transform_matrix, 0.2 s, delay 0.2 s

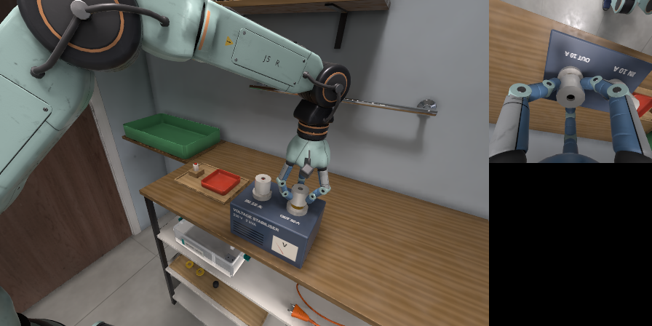R 369 -442 165, 0 1 -100, 49 87 1, 35, tips 0 -25 146, 22 13 146, -22 13 146. Base. Camera -73 -426 486, 83 23 -50, 28 -96 2
matrix: -0.870 0.493 0.001 0.369 0.493 0.870 0.009 -0.442 0.004 0.008 -1.000 0.165; gripper: 0.035; thumb: 0.000 -0.025 0.146; index: 0.022 0.013 0.146; middle: -0.022 0.013 0.146
base: 0.000 0.000 0.000

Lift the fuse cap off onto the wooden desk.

matrix: -0.960 -0.282 0.003 0.369 -0.282 0.960 0.006 -0.442 -0.005 0.005 -1.000 0.166; gripper: 0.020; thumb: 0.000 -0.011 0.139; index: 0.005 0.001 0.137; middle: -0.004 0.002 0.136
